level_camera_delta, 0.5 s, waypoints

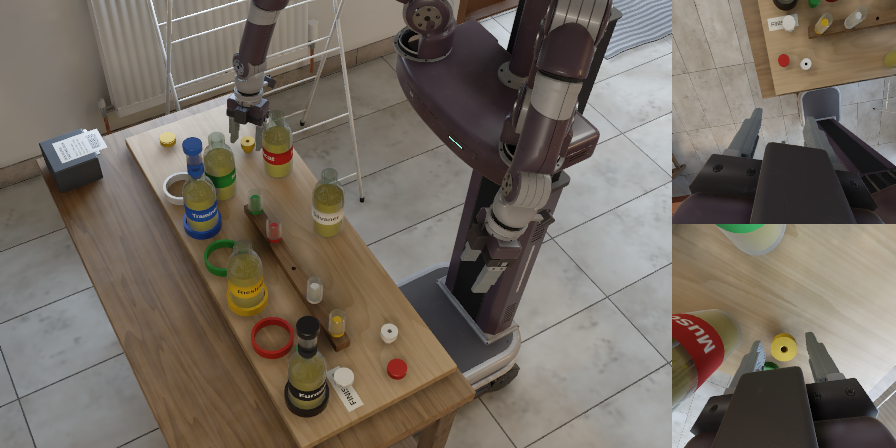R -173 1420 1443, -6 98 -16, -93 0 37, 60. L 293 1142 844, -20 98 -3, -17 -1 98, 60. Base. Camera 1478, 3 77 64, 100 -4 0

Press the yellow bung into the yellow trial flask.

R499500499500500500440 L500500500 B500500500
